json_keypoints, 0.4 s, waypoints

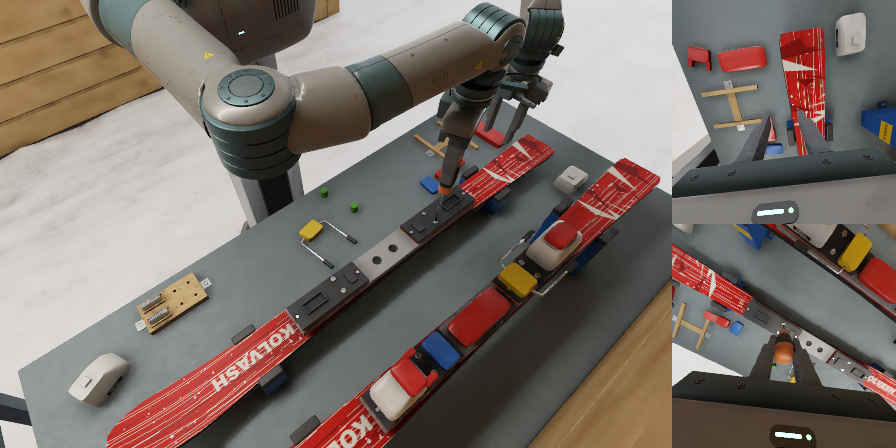R 563 102 267, 0 0 -100, 38 -92 0, 29. L 489 403 143, 0 0 -100, 100 0 0, 50. Base. Camera 833 -361 801, -48 33 -81, 62 78 -4
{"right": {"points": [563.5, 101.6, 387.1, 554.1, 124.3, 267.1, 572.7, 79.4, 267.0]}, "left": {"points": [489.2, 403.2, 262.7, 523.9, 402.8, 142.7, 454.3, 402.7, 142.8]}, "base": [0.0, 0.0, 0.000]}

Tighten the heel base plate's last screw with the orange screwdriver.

{"right": {"points": [563.4, 102.4, 378.1, 560.1, 111.9, 258.1, 566.1, 92.8, 258.1]}, "left": {"points": [489.3, 403.2, 263.6, 523.8, 402.7, 143.5, 454.2, 402.6, 143.7]}}
